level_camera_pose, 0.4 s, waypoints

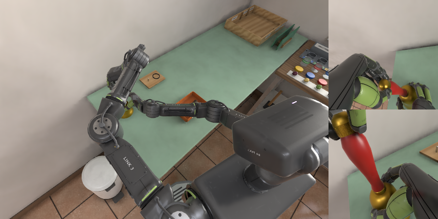R -172 793 582, -80 60 -1, -2 -1 100, 54, tips 15 10 124, 24 76 125, 6 82 126, -10 42 56, -22 42 51. L -166 643 581, -1 100 1, 98 1 -22, 16, tips 16 -33 123, 22 -63 125, 3 -63 125, -13 -58 122, -28 -60 109. Base. Camera 855, 6 82 57, 100 -7 0
R457698395420560499498499600054t500500500i500500500m500500500r500500500l500500500 L459661395499600501598501478016t500500500i500500500m500500500r500500500l500500500 B500500500

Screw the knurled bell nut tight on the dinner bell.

R457699396420560499498499600039t500520497i498491499m500490498r500499500 L458661395500600501581501442001t502476491i499517494m501509497
